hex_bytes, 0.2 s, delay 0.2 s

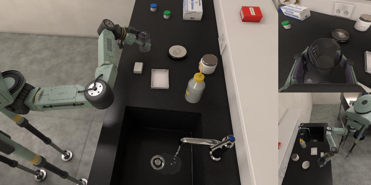R 3 713 841, 77 57 29, 35 0 -94, 68. Camera 796, -4 82 57, 100 5 0

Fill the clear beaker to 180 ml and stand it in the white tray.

7B1A3D7927B17FC82B7EA
